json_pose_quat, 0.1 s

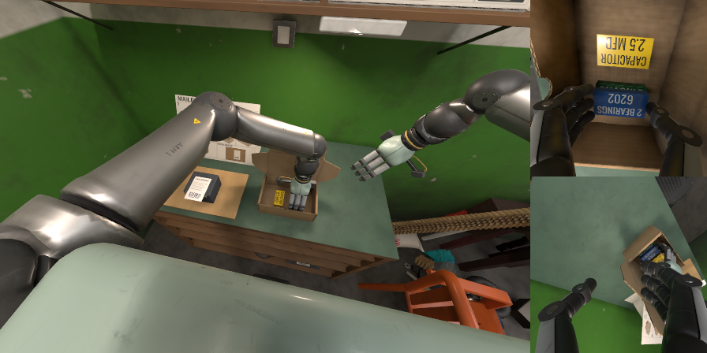R 559 -248 1058, 10 32 -94, -73 66 15, 65, tips 0 -42 145, 23 41 147, 0 41 147, -23 41 147. L 515 -46 852, -2 0 -100, 100 0 -2, 75, tips 0 49 145, 23 -43 147, 0 -44 147, -23 -43 147. Base. Head 11 54. Camera 128 13 1528, 57 12 -82, 20 -98 0
{"right": {"position": [0.559, -0.248, 1.058], "rotation": [0.110, -0.390, 0.905, 0.129], "gripper": 0.065, "thumb": [0.000, -0.042, 0.145], "index": [0.023, 0.041, 0.147], "middle": [0.000, 0.041, 0.147], "ring": [-0.023, 0.041, 0.147]}, "left": {"position": [0.515, -0.046, 0.852], "rotation": [0.010, -0.707, -0.707, 0.007], "gripper": 0.075, "thumb": [0.000, 0.049, 0.145], "index": [0.023, -0.043, 0.147], "middle": [0.000, -0.044, 0.147], "ring": [-0.023, -0.043, 0.147]}, "base": [0.000, 0.000, 0.000], "head": [0.200, 0.949]}

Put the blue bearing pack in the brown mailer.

{"right": {"position": [0.559, -0.249, 1.058], "rotation": [0.110, -0.390, 0.905, 0.130], "middle": [0.000, 0.040, 0.147]}, "left": {"position": [0.515, -0.046, 0.844], "rotation": [0.008, -0.707, -0.707, 0.006], "gripper": 0.060, "thumb": [0.000, 0.045, 0.145], "index": [0.023, -0.041, 0.147], "middle": [0.000, -0.042, 0.147], "ring": [-0.023, -0.041, 0.147]}}
